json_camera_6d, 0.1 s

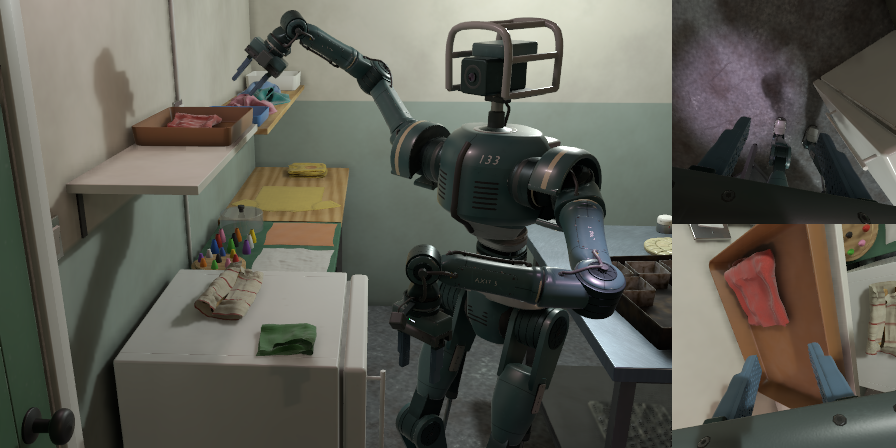R -250 -381 1792, -67 69 29, 74 65 16, 49. L 157 270 1238, 0 95 32, -65 -24 72, 67. Base. Camera 773, 0 -95 -32
{"right": {"position": [-0.250, -0.381, 1.792], "rotation": [0.085, -0.321, 0.943, 0.741, 0.653, 0.155], "gripper": 0.049}, "left": {"position": [0.157, 0.270, 1.238], "rotation": [-0.762, 0.208, -0.613, -0.647, -0.242, 0.723], "gripper": 0.067}, "base": [0.000, 0.000, 0.000]}

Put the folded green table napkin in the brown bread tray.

{"right": {"position": [-0.245, -0.379, 1.789], "rotation": [0.080, -0.320, 0.944, 0.747, 0.647, 0.156], "gripper": 0.049}, "left": {"position": [0.157, 0.270, 1.238], "rotation": [-0.762, 0.208, -0.613, -0.647, -0.242, 0.723], "gripper": 0.067}, "base": [0.000, 0.000, 0.000]}
